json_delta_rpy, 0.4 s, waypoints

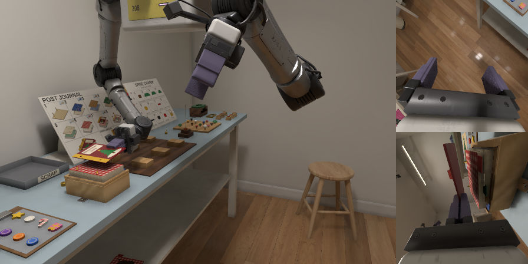R 178 -118 125, 96 25 -15, -15 -4 -99, 2. L 330 381 384, 55 -8 -83, -63 -70 -35, 94. Base. Camera 758 720 443, -75 -61 -26, -63 78 -1

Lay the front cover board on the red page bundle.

{"right": {"position": {"x": 28.4, "y": 25.4, "z": -12.0}, "rotation": {"roll": 0.0, "pitch": -0.8, "yaw": 0.3}, "grip": 0.00}, "left": {"position": {"x": -0.2, "y": 0.0, "z": 0.4}, "rotation": {"roll": -0.1, "pitch": 0.0, "yaw": 0.0}}, "base": {"forward": -0.6, "left": -0.2, "turn_left": 0.0}}
